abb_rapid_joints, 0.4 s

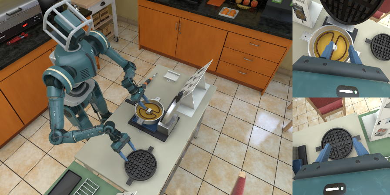R joints 26 46 -28 104 26 -74 -137, 559 -343 173, 63 -14 -76, -22 -98 0, 70. L joints 44 12 -58 105 11 -99 -121, 511 28 201, 63 2 -78, 1 -100 -2, 48. Torso joints 487. Base. Camera 880 -898 1358, -25 63 -74, 93 38 1
T_ROB_R: MoveAbsJ [26.4,46.1,-27.6,103.6,26.2,-73.7,-137.0], vmax, fine, tool0;
T_ROB_R: g_MoveTo 70.2;
T_ROB_L: MoveAbsJ [44.4,12.5,-58.0,105.2,10.7,-98.6,-121.0], vmax, fine, tool0;
T_ROB_L: g_MoveTo 48.3;
Set_torso [487.1];
Set_base [0.0,0.0,0.0];

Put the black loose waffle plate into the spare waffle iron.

Set_base [2.9,-14.0,0.7];
